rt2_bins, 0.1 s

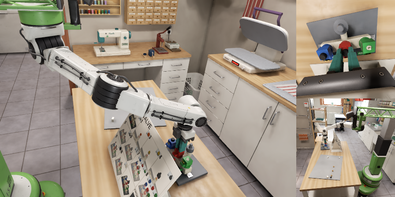R 842 -286 102, 0 0 -100, 16 -99 0, 17. Base. Camera 466 -865 769, 28 80 -53, 96 -29 7

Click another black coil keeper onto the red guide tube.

0 128 128 128 128 128 128 173 128 128 128
